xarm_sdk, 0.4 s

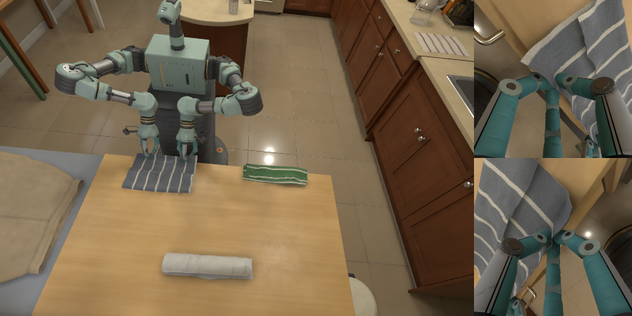R 454 -77 877, 53 0 -85, -85 0 -53, 1, tips 0 -10 149, 7 4 149, -7 4 149. L 453 97 878, 53 0 -85, 85 0 53, 0, tips 0 11 144, 5 -2 142, -5 -4 142. Base. Camera 1109 313 1848, -58 1 -82, -8 99 7
right.set_servo_cartesian([453.7, -76.9, 877.0, -147.8, -0.2, -90.0])
right.set_gripper_position(8)
right.move_thumb(0.0, -9.6, 148.5)
right.move_index(7.1, 4.3, 148.9)
right.move_middle(-6.8, 4.4, 148.7)
left.set_servo_cartesian([452.9, 96.9, 877.5, 147.9, 0.1, 90.1])
left.set_gripper_position(0)
left.move_thumb(0.0, 11.4, 144.1)
left.move_index(4.8, -2.2, 141.8)
left.move_middle(-5.3, -3.8, 142.0)
base.move(0.0, 0.0, 0.0)

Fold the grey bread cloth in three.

right.set_servo_cartesian([454.0, -76.8, 876.7, -147.8, -0.2, -90.0])
right.set_gripper_position(245)
right.move_thumb(0.0, 22.1, 128.3)
right.move_index(-28.3, -16.7, 116.8)
right.move_middle(26.6, -15.6, 117.3)
left.set_servo_cartesian([452.9, 97.1, 877.4, 147.9, 0.1, 90.1])
left.set_gripper_position(79)
left.move_thumb(0.0, -7.3, 132.4)
left.move_index(-15.7, 8.7, 125.1)
left.move_middle(16.1, 9.3, 125.0)
